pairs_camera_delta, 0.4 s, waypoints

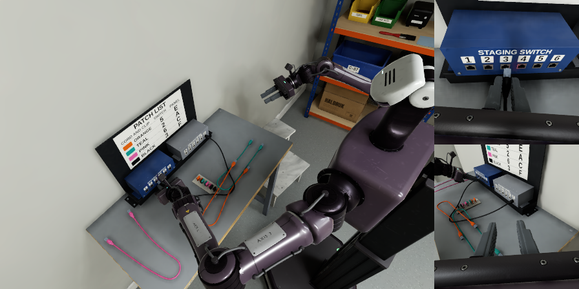R 223 -215 1121, -86 49 16, -29 -72 63, 30. L -237 178 1044, -55 -7 84, 72 -56 42, 13. Base. Camera 965, -6 -64 -76

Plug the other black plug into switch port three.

R: position x=+0 y=+0 z=-1 | L: position x=-5 y=-3 z=+3 rotation rx=+0.0 ry=-0.1 rz=+0.0 grip=-12 | base forward=+0 left=+0 turn_left=+0.0
